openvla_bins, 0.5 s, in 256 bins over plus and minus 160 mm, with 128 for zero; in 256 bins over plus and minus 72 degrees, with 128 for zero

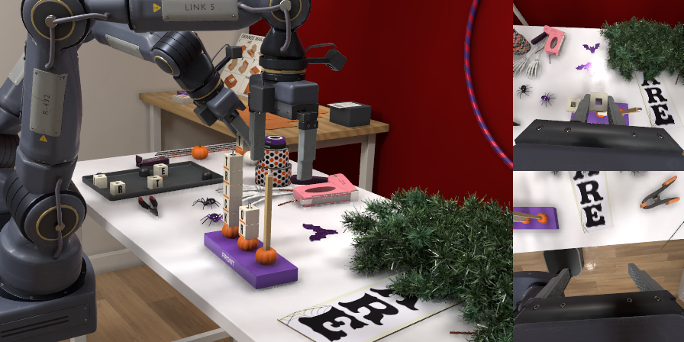R 34 -14 1032, -3 96 27, 54 24 -80, 110. L -20 -64 1376, 54 67 50, 47 26 -85, 29. Base. Camera 571, 3 -96 -27

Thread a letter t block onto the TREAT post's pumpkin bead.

128 128 128 128 128 128 255 158 147 73 128 128 128 54 128 128 128
